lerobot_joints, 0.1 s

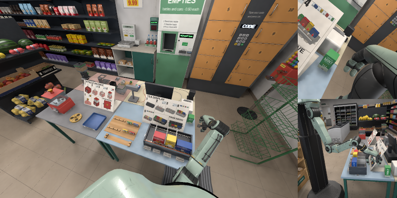R joints -5 23 93 19 -76 -25, 709 142 165, 9 6 -99, 84 52 11, 64, tips 19 15 149, 31 97 150, 8 97 150, -13 49 80. Torso joints 666. Base. Head 51 43. Camera 82 65 896, 46 57 -68, 78 -63 0
{"j1.pos": -5.2, "j2.pos": 22.7, "j3.pos": 93.2, "j4.pos": 18.7, "j5.pos": -76.4, "j6.pos": -24.5, "grip.pos": 55, "thumb_x.pos": 19.5, "thumb_y.pos": 14.5, "thumb_z.pos": 148.7, "index_x.pos": 30.7, "index_y.pos": 97.2, "index_z.pos": 150.1, "middle_x.pos": 7.9, "middle_y.pos": 97.3, "middle_z.pos": 150.0, "ring_x.pos": -13.2, "ring_y.pos": 48.6, "ring_z.pos": 79.7, "t1.pos": 666.0, "forward.pos": 0.0, "left.pos": 0.0, "turn_left.pos": 0.0, "pan.pos": 51.2, "tilt.pos": 43.1}

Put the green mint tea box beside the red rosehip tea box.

{"j1.pos": -9.5, "j2.pos": 25.3, "j3.pos": 85.4, "j4.pos": 17.2, "j5.pos": -67.0, "j6.pos": -22.6, "grip.pos": 56, "thumb_x.pos": 19.5, "thumb_y.pos": 14.2, "thumb_z.pos": 149.0, "index_x.pos": 30.7, "index_y.pos": 97.4, "index_z.pos": 150.1, "middle_x.pos": 7.9, "middle_y.pos": 97.5, "middle_z.pos": 150.0, "ring_x.pos": -13.2, "ring_y.pos": 48.3, "ring_z.pos": 79.7, "t1.pos": 666.0, "forward.pos": 0.0, "left.pos": 0.0, "turn_left.pos": 0.0, "pan.pos": 51.1, "tilt.pos": 43.1}
